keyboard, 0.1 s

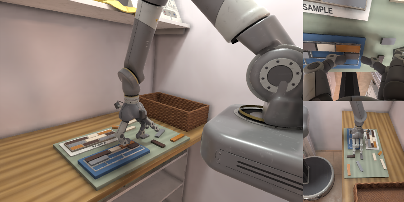R -56 381 738, 5 100 7, 66 -9 75, 38, tips 0 -32 158, 30 121 161, 0 30 160, -30 125 157. Base. Camera 441, 2 27 96, 100 -6 0

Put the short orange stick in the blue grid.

> a8 r2 w16 q4 x7 thumb 0 -1 0
